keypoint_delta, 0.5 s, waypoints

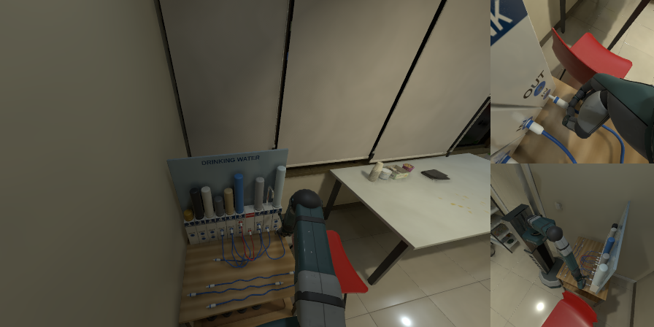R 208 944 634, -56 80 23, 83 52 21, 0, tips 18 35 106, 19 51 108, 7 45 63. Camera 1775, 0 54 84, 100 0 0

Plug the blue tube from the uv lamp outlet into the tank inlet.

R500501503497497500504502501t501508496i502492495m500500500
